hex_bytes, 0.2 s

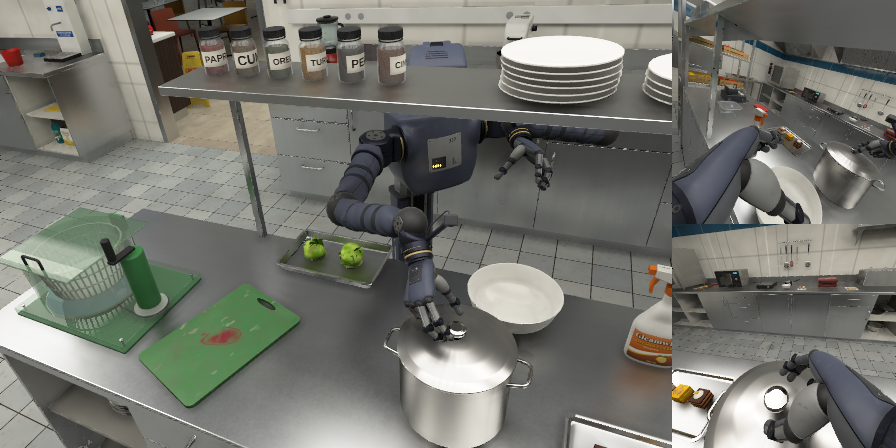R 170 724 710, 54 78 -33, -50 -2 -86, 64, tips 15 7 125, 24 87 126, 6 86 125, -10 40 66, -21 39 60. L 426 644 1134, -55 52 -65, -67 19 72, 96, tips 15 12 123, 21 -106 124, 4 -106 125, -13 -107 122, -28 -104 102. Camera 978, -5 55 84, 100 9 0

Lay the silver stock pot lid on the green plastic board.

7C97FF8B480080080068F8028288007FF7D38007FF7C6800800800800800800800800800800800800800000800800800800800800800800800800800800800800800
